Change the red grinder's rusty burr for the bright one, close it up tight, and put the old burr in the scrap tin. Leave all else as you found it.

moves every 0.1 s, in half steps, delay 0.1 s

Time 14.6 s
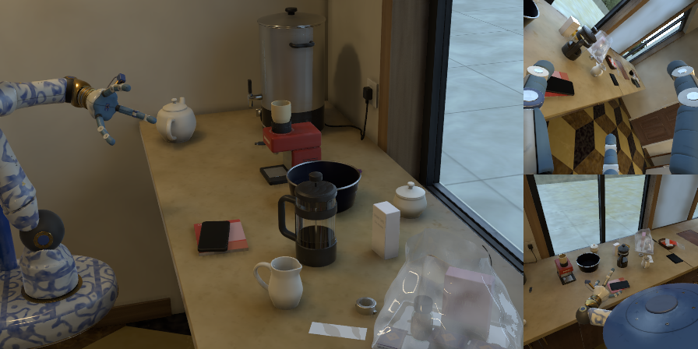C524 R410648682575513436444460427142t500418647i571541647m429541647e323633651

hold
R500496500
R500488500e500490500
R500478500e500476500
R500468500e500464500
R500458500e500458500
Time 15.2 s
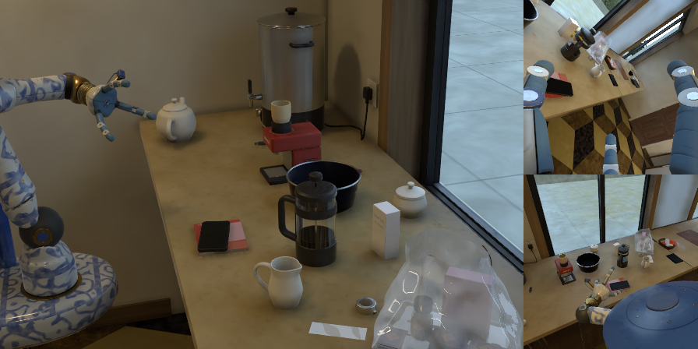C524 R410642682575513436444460427142t500418647i571541647m429541647e323629651

R501450498e500456500
R501444498e498456499
R500450500e500456500
R500456500e500458500
R500458500e500458500
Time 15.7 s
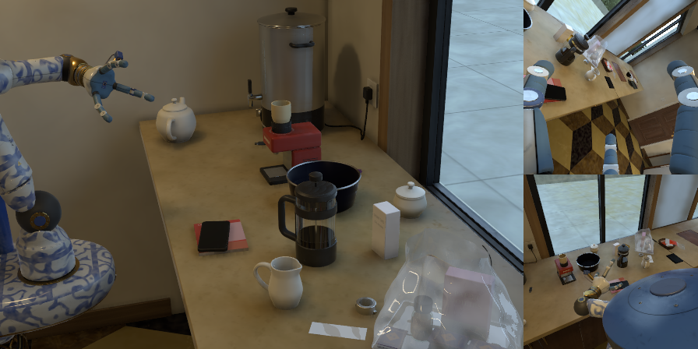C524 R410629682575513436444460427142t500418647i571541647m429541647e323617651

R500460500e500458500
R500460500e500458500
R500456500e500458500
R500458500e500458500
R500458500e500456500
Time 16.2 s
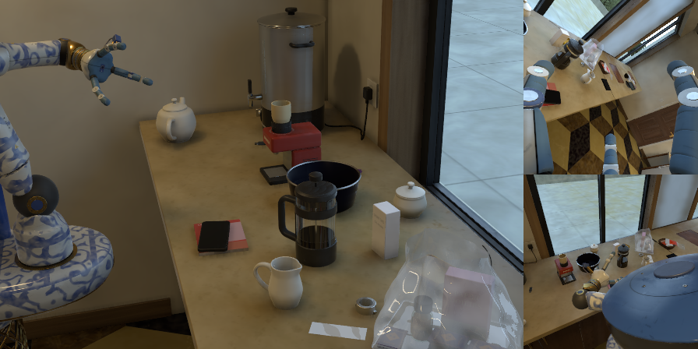C524 R410618682575513436444460427142t500418647i571541647m429541647e323606651

R500458500e500456500
R500458500e500458500
R500458500e500458500
R501458498e500458500
R501458498e500456500
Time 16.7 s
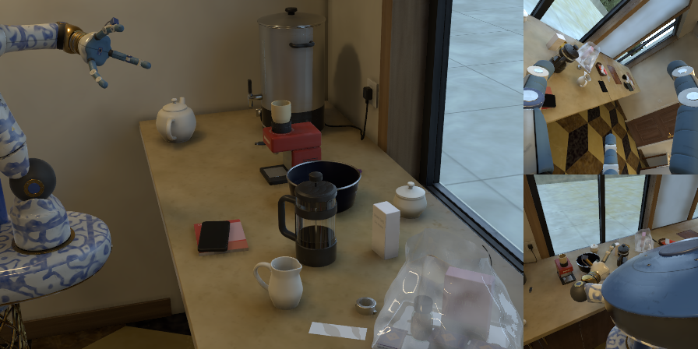C524 R410607682575513435444460427142t500418647i571541647m429541647e323595651

R500456500e500456500
R500458500e500458500
R500462500e500458500
R500470500e502458501
R500480500e502468501
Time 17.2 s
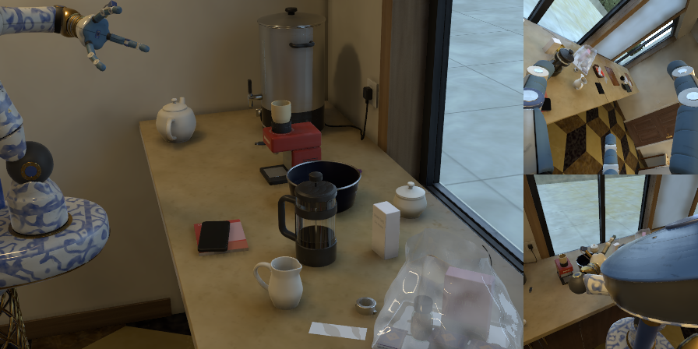C524 R410598682575513436444460427142t500418647i571541647m429541647e323583651

hold
R500496500
hold
hold
hold
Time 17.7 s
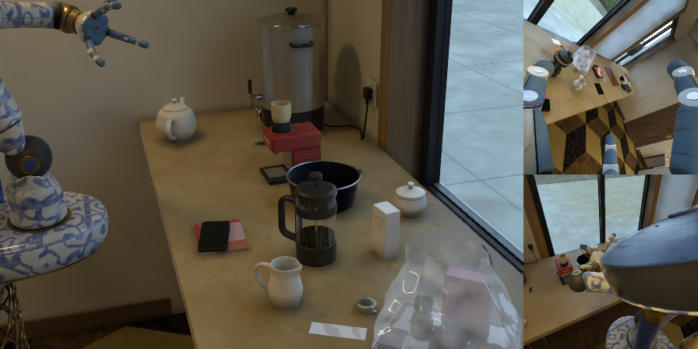C524 R410597682575513436444460427142t500418647i571541647m429541647e323582651

R503502500502500501500
R510516500504496508500
R522538502509488520500
R532564505518480532500e487506484
R537584514529470541500e482508478
R537594530540462545500e480510471
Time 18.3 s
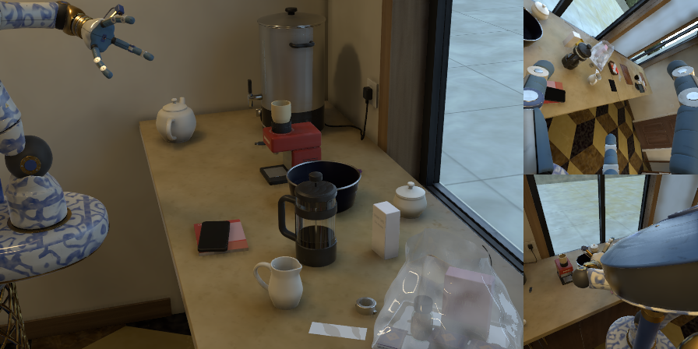C524 R416611684578537449463460416142t500418647i571541647m429541647e322582649

R534588548553456543500e480510464
R528568564565452534500e479512460
R524534573572454519500e480514455
R522498569575460506500e482514455
R525470556571468498500e484514459
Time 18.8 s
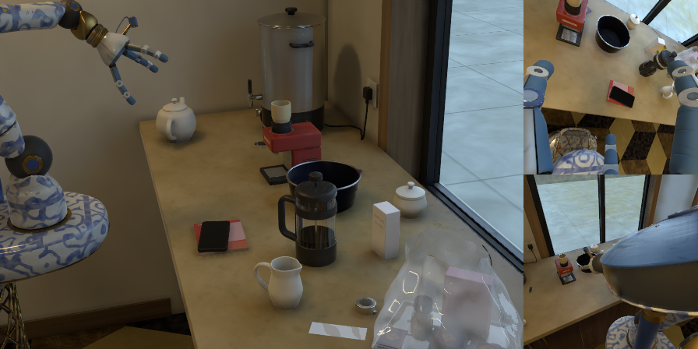C524 R424625703574566516507516402142t500418647i571541647m429541647e317585639

R524454537560478492500e489512466
R521454519546486491500e493510471
R514468508529492493500
hold
R502496501504500498500
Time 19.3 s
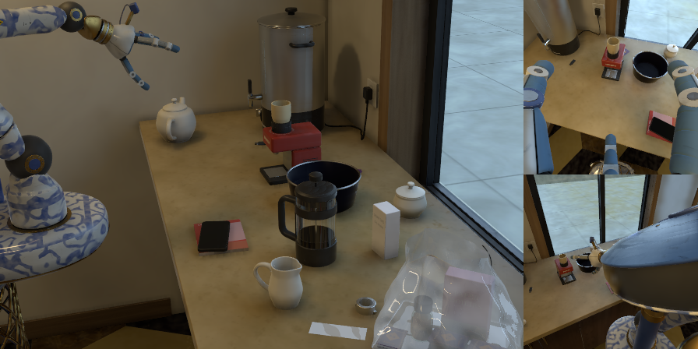C524 R428617708574554540517542411142t500418647i571541647m429541647e316587634

hold
hold
hold
B504498500
B512493499
B522488497
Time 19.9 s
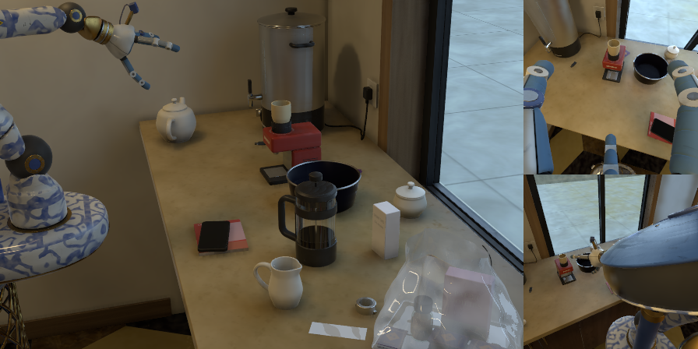C524 R429616708575553540517543411142t500418647i571541647m429541647e318587633

B531483496
B538479496
B542476496
B546475495
B548474495
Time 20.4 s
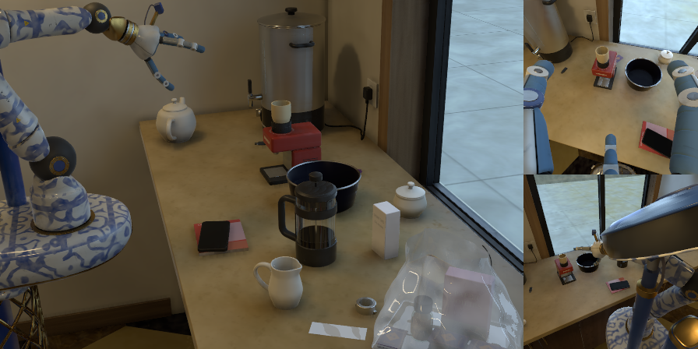C524 R453616700576553539515543411142t500418647i571541647m429541647e340587628

B546475495
B543476495
B538479495
B531483497
B523487498
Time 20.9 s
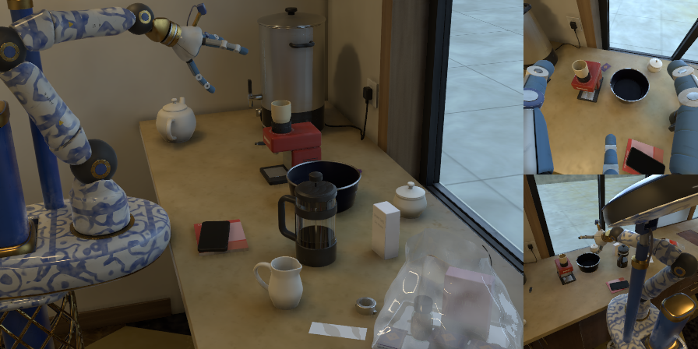C524 R476617693576553537514543411142t500418647i571541647m429541647e363587622

B513492499
hold
hold
hold
hold
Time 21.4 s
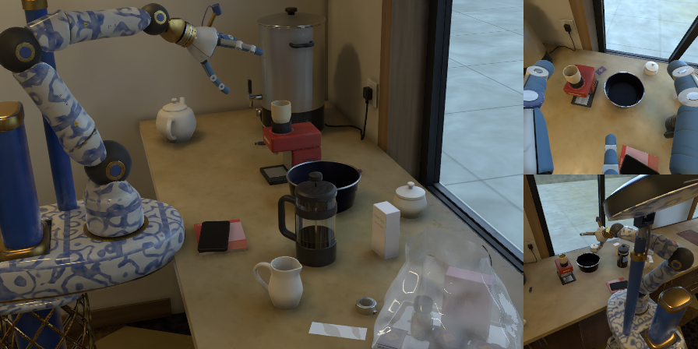C524 R481616691576553537514543411142t500418647i571541647m429541647e367587621

hold
hold
R509498520499498502500t500502500i499499500m501499500
R521500540t500507500i494496500m506497500
R532518562496496502500t500512500i490494500m510494500
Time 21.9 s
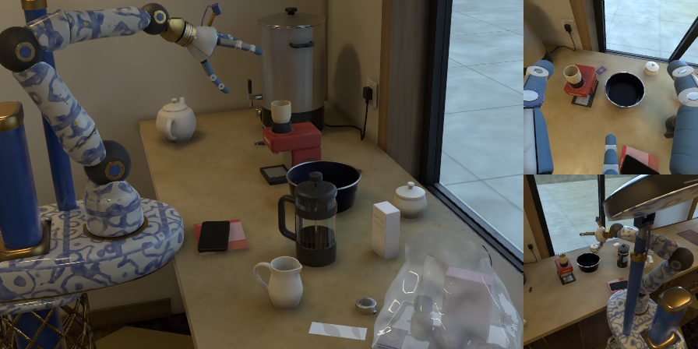C524 R483616694576554537514542411142t500419647i570540647m430540647e370585623

R538534577495492503500t500511500i490495500m510495500
R540544581490490510500t500509500i491495500m509495500
R543550581485488516500t500506500i491495500m509495500
R543554581480486525500t500505500i491495500m509494500
R541554579476484530500t500505500i491495500m509495500
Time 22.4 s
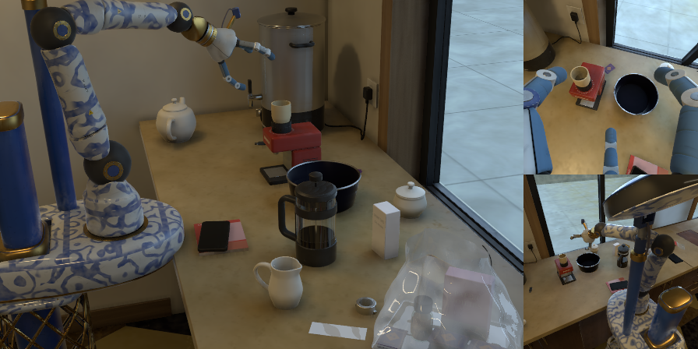C524 R494628715565567537518534407109t500436647i553531647m447531647e392578638

R543556581473482537500t500506500i491495500m509495500
R543556578470482540500t500507500i497498500m503498500
R543558578472484541500t500508500i496498500m503498500
R542560575474486538500t500508500i497498500m503498500
R539560573477488535500t500502500i492495499m508495499
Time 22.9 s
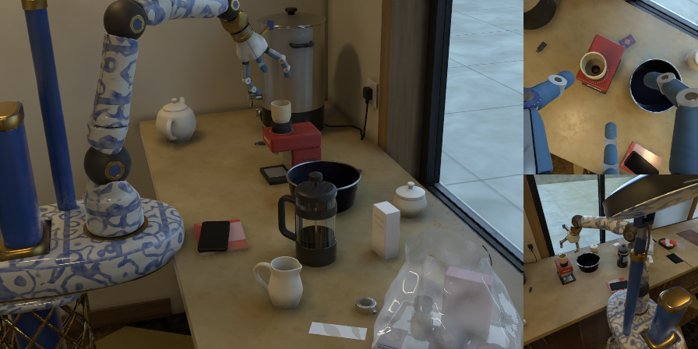C524 R504644735531592523523516404089t500447647i545526647m455526647e430585660

R537560566479490529500t500498500i499499500m501499500
R530552552485494522500t500502500m500500499
R521540535492496514500t500508499i492495499m508495499
R510520516t500501500i501501500m499501500
Rt500501500i502501500
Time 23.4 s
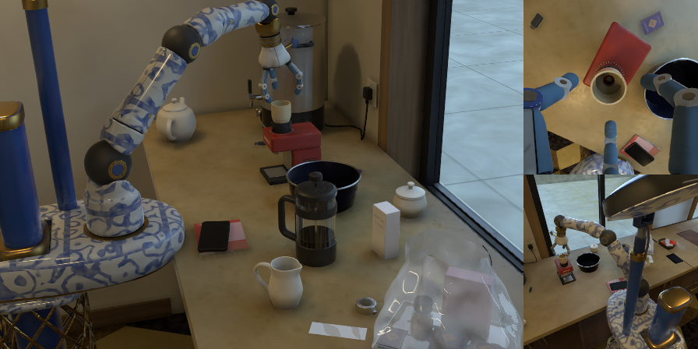C524 R510657747512599512526509404076t500451647i539522646m461522646e449603678

Rt500499500
R498498499500500500500m498501500
hold
hold
R499518502t500503500i497499500m502499500
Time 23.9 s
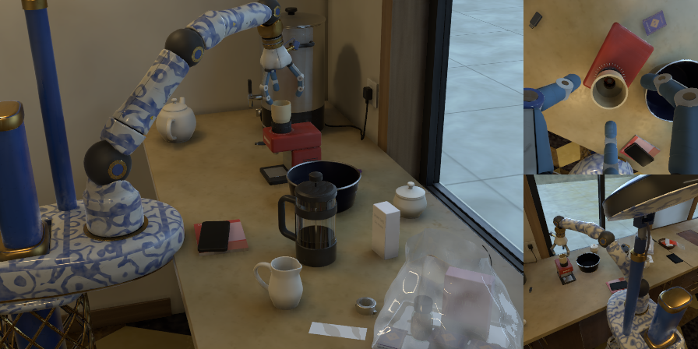C524 R510657747512598512526509404084t500450647i543525647m457525647e449603678

R499536502i496498500m504498500
R500544500t500512499i485492498m515492498
R498544499t500501500i499499500m501499500
R498540499t500499500i502501500m499501500
R500530500
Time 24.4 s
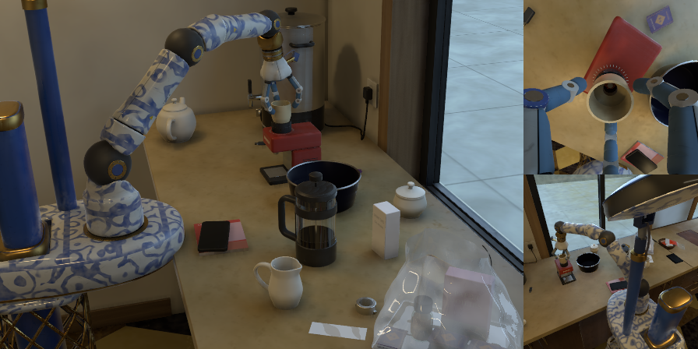C524 R509667747512599512526509404071t500455646i537521646m463522646e449603677

R500516500t500499500
hold
hold
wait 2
Rt500506500i495497500m504497500
Rt500511500i490494500m509494500
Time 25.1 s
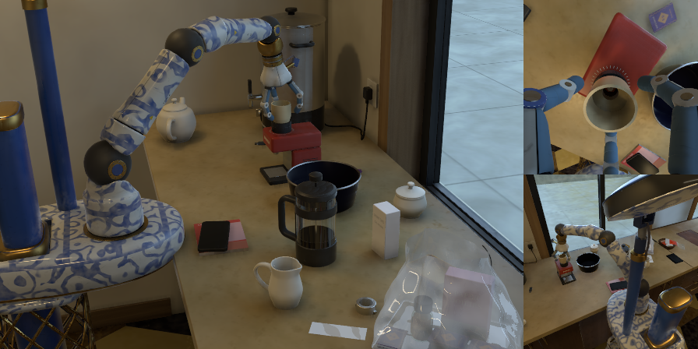C524 R509669747512598512526509404070t500458647i537522647m463522646e449603677

Rt500512500i490494500m510494500
Rt500512500i490494500m510494500
Rt500505500i496498500m501499500
Rt500503498i496498498m505497498
Rt500507497i491495496m510494496
Rt500509497i488493496m513492496
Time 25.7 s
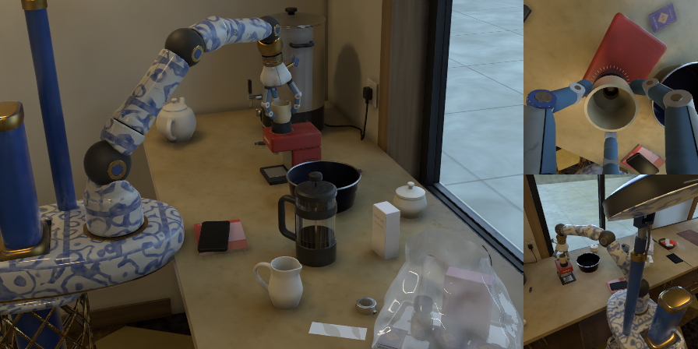C524 R509669747512598512526509404054t500466646i530518646m469518646e449603677

R500498500
R500496500i489493497
R500492500
R500488500
R500484500
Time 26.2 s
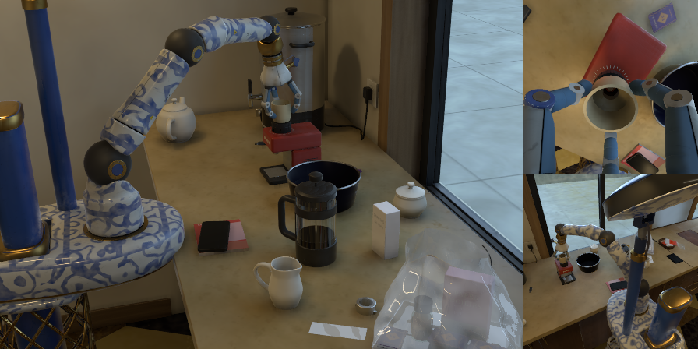C524 R509668747512598512526509404053t500466646i529517646m469518646e449603677

R498482499
R498480499
R500476500
R500482500
R500492500
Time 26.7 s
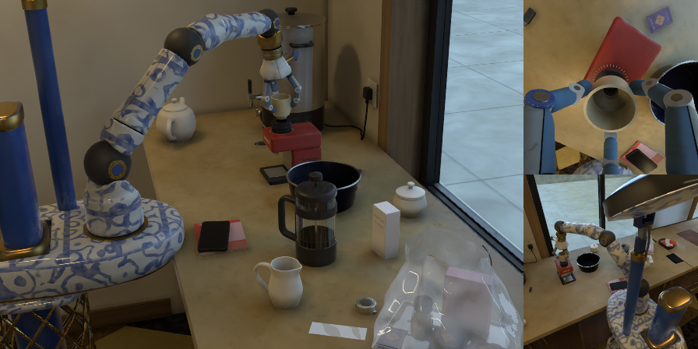C524 R509663747512598512526509404053t500466646i529517646m470517646e449602677

hold
hold
R479490494505500494500
R456484488512498489500
R428492478521496481500
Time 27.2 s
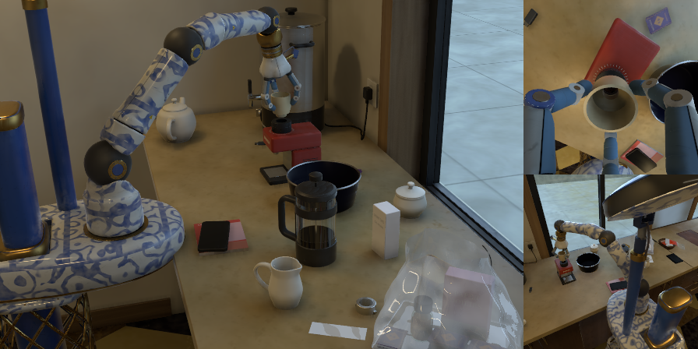C524 R507662747515598515527510404053t500466646i530517646m470517646e443596672

R414514472526494477500
R407534472529492477500
R410550471526492480500
R417564472520490485500
R425574475509488492500
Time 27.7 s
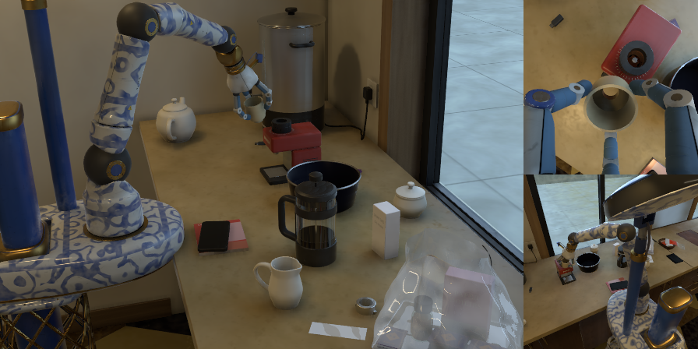C524 R485669741532587538536526410053t500466646i530517646m470517646e420581655

R437580483497488500500
R446586487488490508500
R456592491479490516500
R465596492471492520500
R477594497467494522500
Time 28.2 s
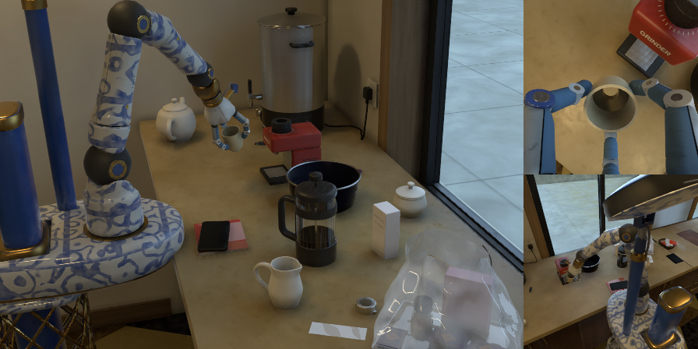C524 R470691736524591533543521412053t500466646i530517646m470517646e424583662

R484588497468494521500
R491570498477496515500m511492496
R496550499488498508500e537528530
R497536500
R501526498499500502500
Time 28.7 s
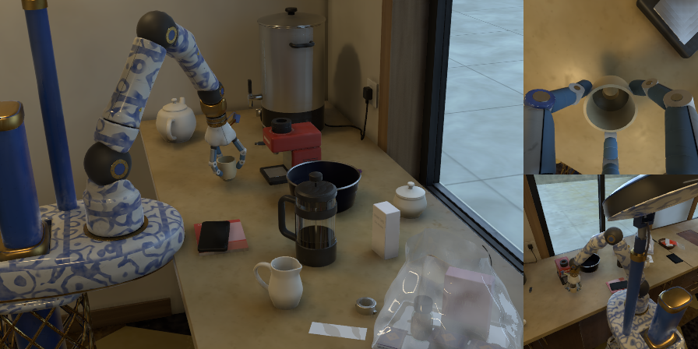C524 R466711735510598514544509411053t500466646i529517646m469517646e436592673

R500512500
R500504500
hold
hold
R500504500500502500500t500507498i492495498m508495498
Rt500502499i497498499m503498499
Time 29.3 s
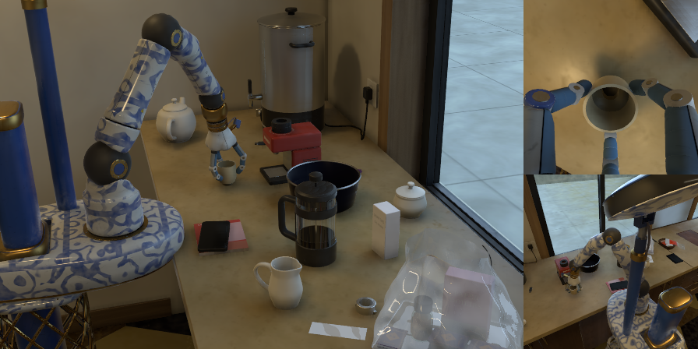C524 R466712735510598514544509411053t500465646i530516646m470517646e436592673

Rt500499500i500501500m499500500
Rt500499500i501501500m499501500
Rt500499500i501501500m498501500
Rt500498500i502501500m498501500
R500498500t500494500i505503500m495503500
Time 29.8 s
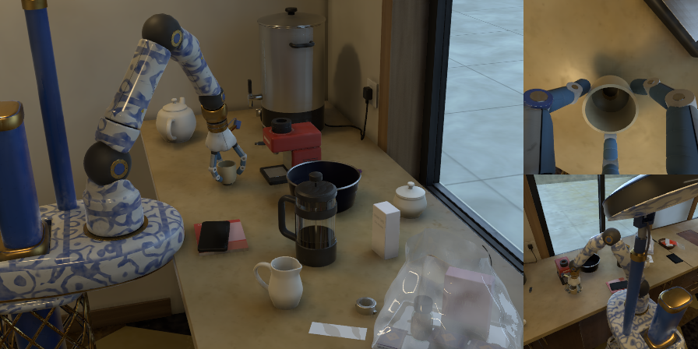C524 R466713735510599514544509410058t500463646i532518646m468518646e436593674

R500494500500498500500t500489500i510506500m490506501
R500478500t500489500i510506500m490506501
R501460498501500498500
R500444497504502498500
R498434499509502495500
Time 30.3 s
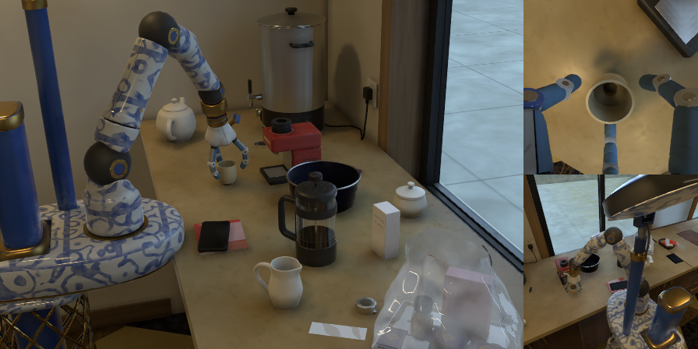C524 R467705735511598516544509411082t500450646i542524646m457524647e433589670

R500418497521504486500
R504404498535506479500m500501500
R524404502535508479500
R550412512527510483500
R575426522513514493500
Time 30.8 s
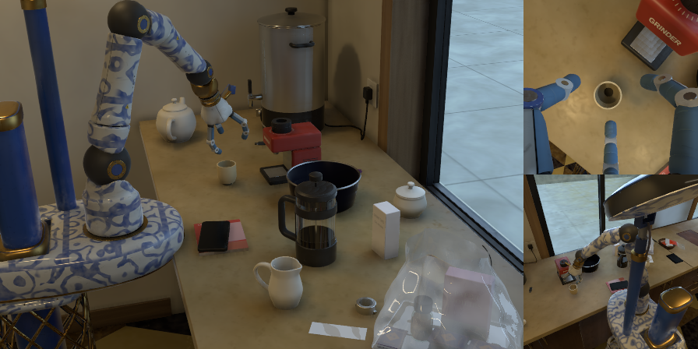C524 R472682737527589537541524412083t500450646i543524646m457525647e419581656

R588438525499516504500
R597452529482514516500
R600462532470512525500
R593476528466510526500
R582486525467508528500
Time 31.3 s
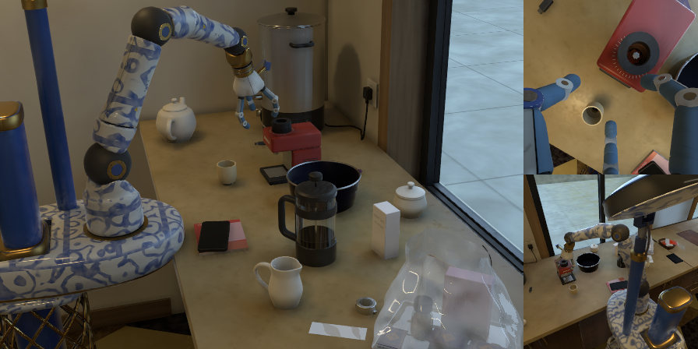C524 R496670744516597519527514405083t500450646i543524646m457525647e437591668

R572496522470506525500
R559510519477504520500
R543518514483504515500
R521514506
hold
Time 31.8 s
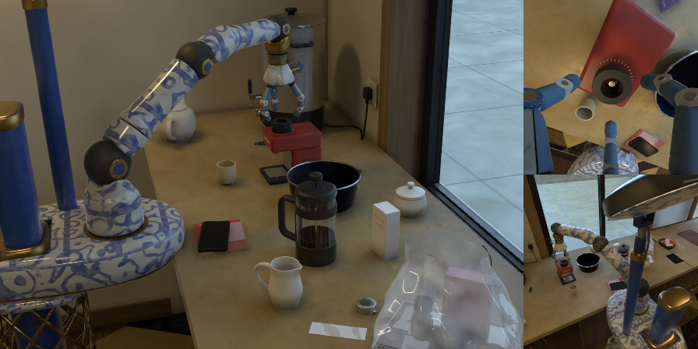C524 R509672747499600500522500403083t500450646i543524646m457525647e455615686

hold
hold
R502510501500510500500t500504500i497498500m503498500
R500518500500522500500t500503500i496498500m504498500
R500528500500532500500t500507499i491495499m508495499
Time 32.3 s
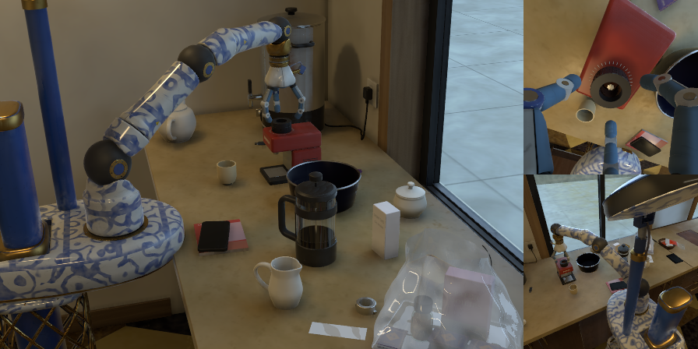C524 R509674747500600500515500401079t500453646i541523646m459524647e455615686

R500530500500536500500t500501500i499500500m501499500
R500528500500534500500t500501500
R500520500500526500500e504502495
R500512500500514500500
hold
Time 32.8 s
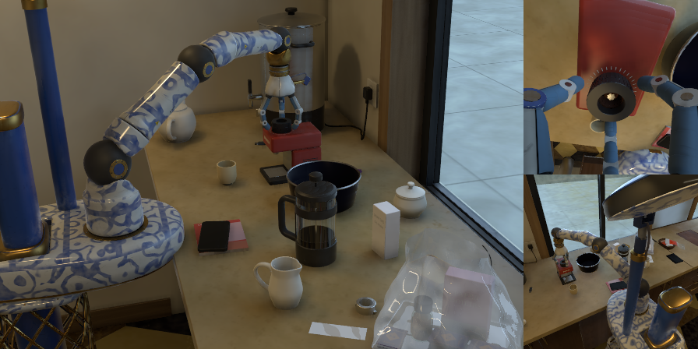C524 R509680747500600500490500401075t500455646i539523646m461523647e455616686

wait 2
Rt500502500i498499500m503499500
Rt500508500i493496500m507496500
Rt500512500i490494500m510494500
Rt500512500i490494500m510494500
Rt500512500i490494500m511494500
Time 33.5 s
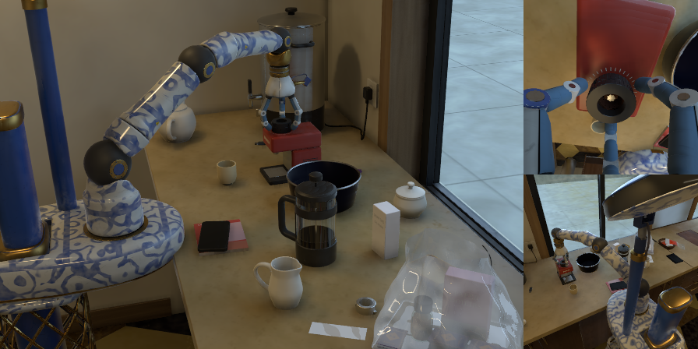C524 R509680747500600500490500401057t500464647i532519646m469518647e455616686

Rt500504499i496497499m505497498
Rt500513495i483490494m517490493
Rt500522491i472484487m528484486
Rt500526489i469482484m531482484
R501502498500496500500t500525490
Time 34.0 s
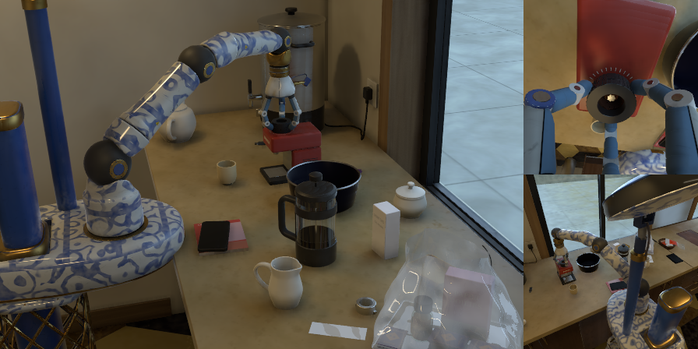C524 R509680747500600500490500401053t500466646i530518646m470517646e455616686

R501504498500492500500
R501504498500482500500
R500504500500470500500i471481485
R500504500500460500500
R501504498500454500500
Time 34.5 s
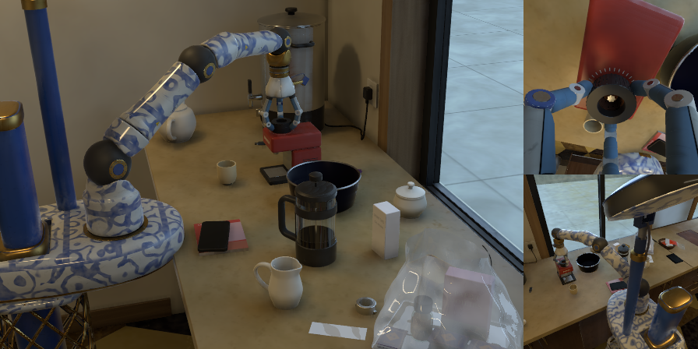C524 R509680747500600500510500401053t500466646i530518646m470517646e455615686

R501504498498450499500
R501502498498444499500
R501500498498440499500
R501498498500442500500
R501498498500462500500
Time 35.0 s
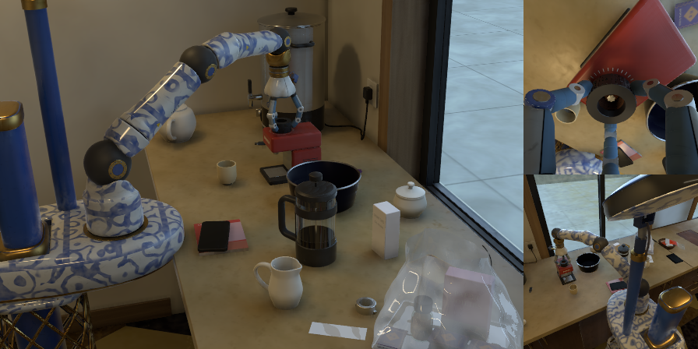C524 R509680747500600500557500418053t500466646i530518646m470517646e456615684

hold
hold
hold
R501498498498478499500t500521492i475483488m527486488
R501498498498452499500t500519493i478484490m524487490
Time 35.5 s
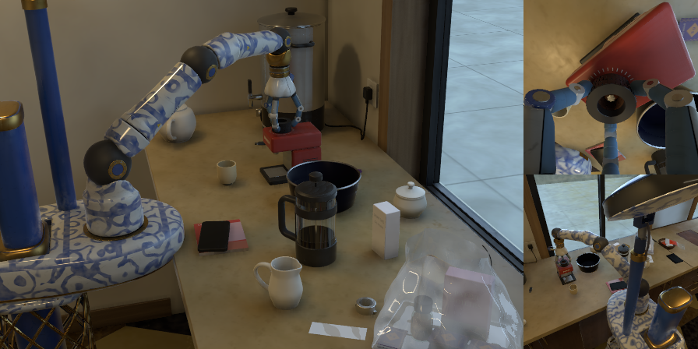C524 R509680747500600500570500428053t500466646i530518646m470517646e457616684

R501498498498424499500t500517494i480485491m522489491
R500498500498404499500t500516495i482487492m521490492
R500498500498394499500t500516495i482488493m519490493
R500498500498390499500t500515495i483488493m518490493
R502498501498390499500t500514496i484488494m518491494e515510491
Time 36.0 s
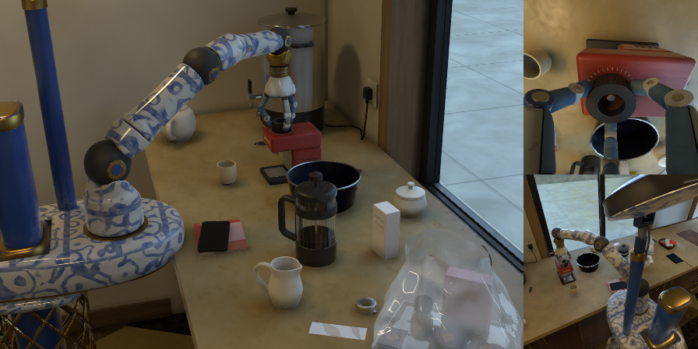C524 R509680747500600500600500509054t500465646i531517646m470517646e458616683

R502498501498392499500i484489494m517491494
R500498500498392499500
R500500500498392499500t500514496
R500500500498392499500i485489494
R500498500498392499500
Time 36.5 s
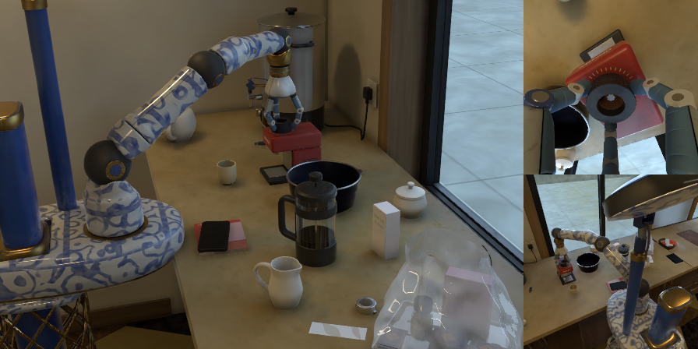C524 R509680747500600500548500588054t500465646i531517646m470517646e461618681

R500498500498392499500m516491494
R500500500498390499500
R500500500498392499500
R500500500498392499500
R500498500498390499500e513512493
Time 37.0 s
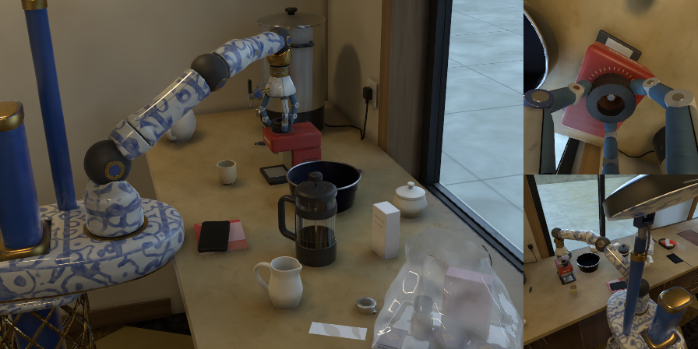C524 R509680747500600500461500592054t500465646i531517646m470517646e463620680

R500498500498392499500
R501500498500394500500
R500500500500390500500
R500500500498390499500
R501500498498398499500
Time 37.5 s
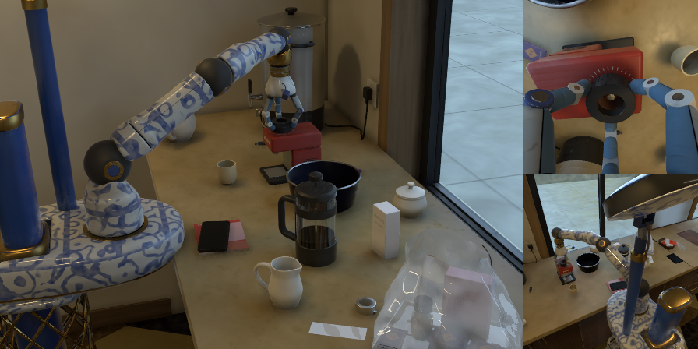C524 R509680747500600500402500518054t500465646i531517646m470517646e466623679

R501500498500436500500
R501500498500476500500
hold
hold
Rt500507498i492495498m508495498
R501498498500502500500t500499500i499500500m500500501
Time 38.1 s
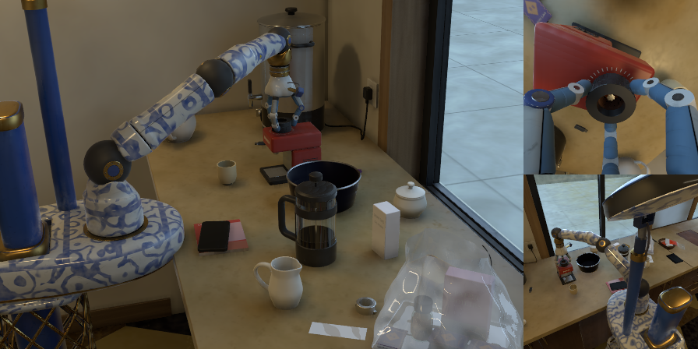C524 R509680747500600500401500489055t500465646i531518646m469517647e466623678

Ri501500500m499500500
R500498500500504500500t500498500i501500500m499500500
R500500500500522500500t500498500i502500500m499501499
R500500500501544498500t500497500i503501500m498501500
R500500500501574498500t500496500i504503500m496503499
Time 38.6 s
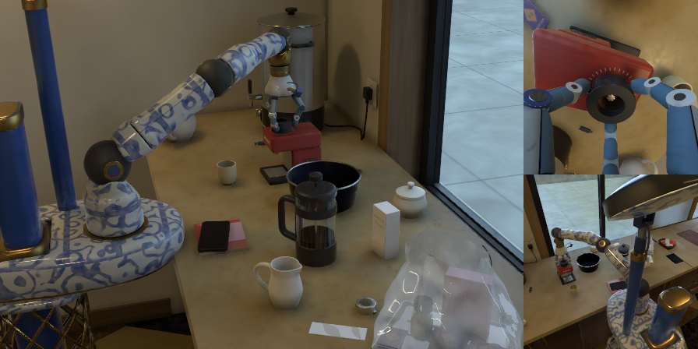C524 R509680747501600500401501512061t500461646i534519646m467519647e466622678

R498500499502596501500m496502500
R499500502502604501500e497498503
R500500500502606501500t500499500m499500500
R501500498502608501500
R498498499502608501500
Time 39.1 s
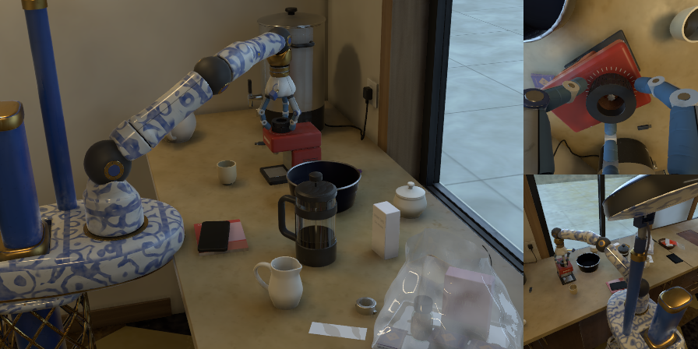C524 R509680747500600500453500588068t500459646i536521646m464521647e464621679

R497498500500608500500
R500500500500608500500
R500500500502606501500
R500500500503608500500
R500500500502608501500
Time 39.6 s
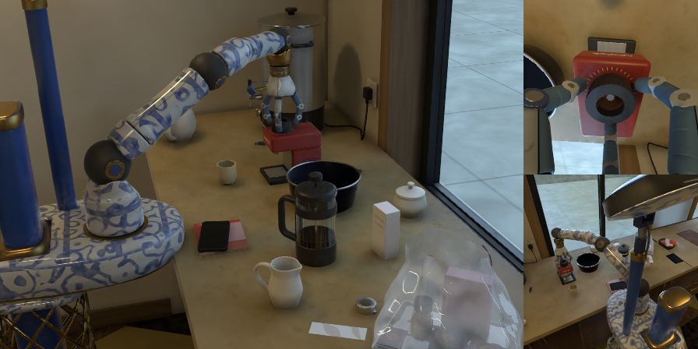C524 R509680747500600500538500592068t500458646i536521646m464521647e461618681

R500498500502610501500e495498503
R500498500500608500500
R498498499500606500500
R500500500503608500500
R500500500503610500500
